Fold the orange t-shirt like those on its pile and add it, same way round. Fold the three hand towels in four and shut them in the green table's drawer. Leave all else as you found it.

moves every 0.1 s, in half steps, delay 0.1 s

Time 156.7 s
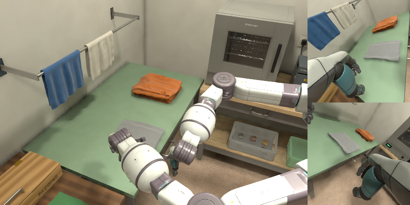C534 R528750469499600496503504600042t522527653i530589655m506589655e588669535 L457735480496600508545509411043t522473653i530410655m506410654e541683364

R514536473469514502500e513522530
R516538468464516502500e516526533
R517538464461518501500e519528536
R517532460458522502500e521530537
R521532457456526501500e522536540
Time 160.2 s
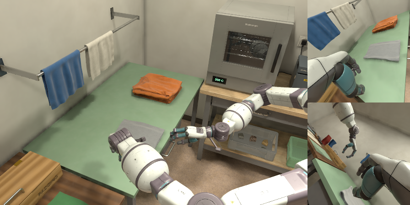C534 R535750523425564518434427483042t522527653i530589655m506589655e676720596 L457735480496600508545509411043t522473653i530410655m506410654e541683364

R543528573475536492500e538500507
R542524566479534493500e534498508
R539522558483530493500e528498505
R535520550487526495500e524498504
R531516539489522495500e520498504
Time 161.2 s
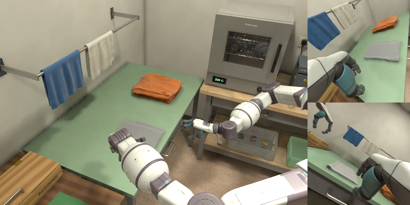C534 R552760548441576527430436532042t522527653i530589655m506589655e690718599 L457735480496600508545509411043t522473653i530410655m506410654e541683364

hold
hold
R495524502502500505500t500503500i500496500m500496500
R490548504505500509500t500504500i500497500m500499500
R488562503506500511500t501512498i500492498m500496499
R487558505505500513500t500501500i500499500m500499500e497534481
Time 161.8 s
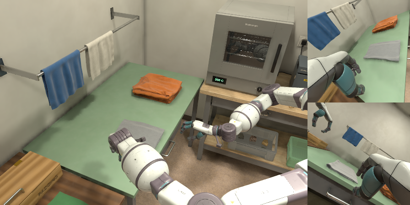C534 R551765549439574528433433531038t522529653i530587655m506587655e691722597 L457735480496600508545509411043t522473653i530410655m506410654e541683364

R488558503505500513500t500504499i500496499m500497499e495530481
R487556505505500513500t499496501i500502501m500500501e494532478
R488558503506500511500e495534476
R488560503506500511500e493536475
R487558505505500513500i500501500e490534476
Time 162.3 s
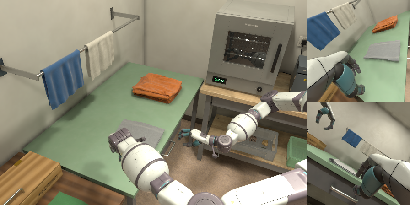C534 R548780550431565532441424527033t522532653i530584654m506586655e690731591 L457735480496600508545509411043t522473653i530410655m506410654e541683364

R487558505505500513500m500500499
R484556506506500511500
R482552507506500511500
R473544512
R467538516e470512483
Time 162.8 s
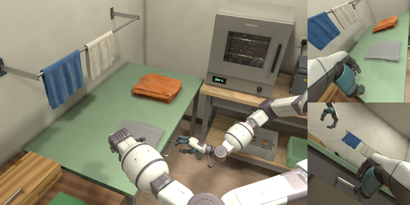C534 R543794552425556535449417523034t521531653i530585654m506586654e686740584 L457735480496600508545509411043t522473653i530410655m506410654e541683364

R465528516e470506489
R470522513e476506490
R476518510e482506490
R481512509
R486512507
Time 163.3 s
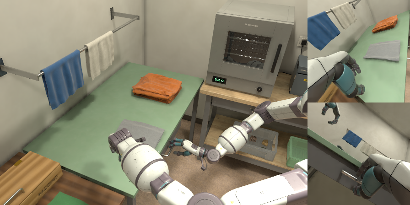C534 R535801556424555535450416523034t521531653i530585654m506586654e679743580 L457735480496600508545509411043t522473653i530410655m506410654e541683364

R488510503
R490506504
R492504503
hold
hold
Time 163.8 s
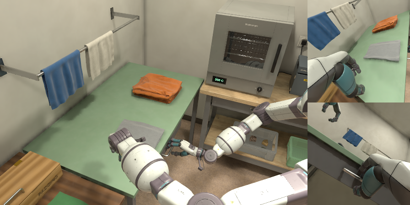C534 R532804557424555535450416523034t521531653i530585654m506586654e677744579 L457735480496600508545509411043t522473653i530410655m506410654e541683364

hold
R502498501t500504500i500497500m500497500
R500496500t500505500i500495500m500496500
R500496500t500505500m500496500
R500494500t500504500i500495500m500496500
Rt500504500i500495500m500496500
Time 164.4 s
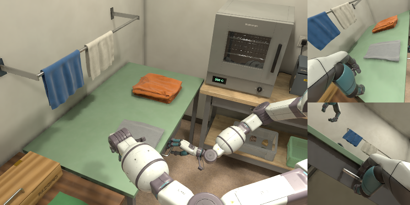C534 R532803557424555535450416523025t522536653i530581655m506582654e677743579 L457735480496600508545509411043t522473653i530410655m506410654e541683364

R500496500t500504500i500495500m500496500
Rt500504500i500495500m500496500
Rt500504500i500495500m500496500
Rt500504500i500495500m500496500
Rt500504500i500495500m500496500
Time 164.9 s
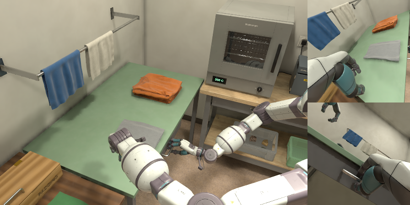C534 R532802557424555535450416523012t522542653i530573655m506575654e677743579 L457735480496600508545509411043t522473653i530410655m506410654e541683364

Rt500504500i500495500m500496500
Rt499504500i500499500m500496500
Rt499505500m500496500
Rt499500500m500495500
R500500500t501511496i500490497m500497498
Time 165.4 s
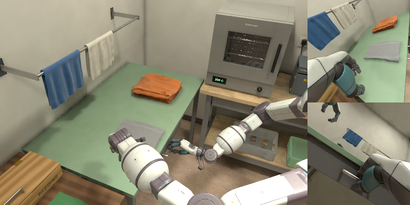C534 R532802557424555535450416523004t521546654i530570655m506570655e677743579 L457735480496600508545509411043t522473653i530410655m506410654e541683364

R503500499t503522491i499482493m500494496
R505500498t504531486i499477490m500491495
R511498494
R514496493
R517494490t504527488
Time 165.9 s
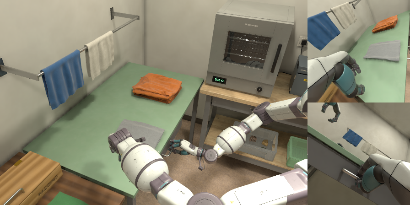C534 R533803557424555535450417523000t522550652i531567654m506568653e678743579 L457735480496600508545509411043t522473653i530410655m506410654e541683364

R520494489m501493496
R524494489e514494508
R528494486e516494509
R533494484e518496508
R538494481
